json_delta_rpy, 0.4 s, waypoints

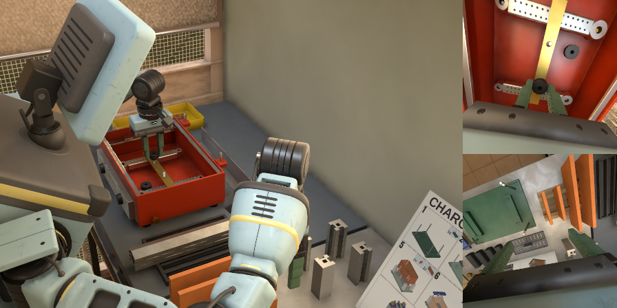R 476 -319 242, 0 0 -100, 0 100 0, 110. L 420 362 89, 0 -1 -100, -100 -9 0, 29. Base. Camera 107 -1007 943, 32 79 -53, 93 -37 0

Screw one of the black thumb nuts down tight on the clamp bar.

{"right": {"position": {"x": 0.2, "y": 0.2, "z": -0.4}}, "left": {"position": {"x": 0.1, "y": 0.9, "z": -10.0}, "rotation": {"roll": 0.5, "pitch": -0.2, "yaw": -2.2}, "grip": 0.00}, "base": {"forward": 0.6, "left": -0.5, "turn_left": 0.0}}
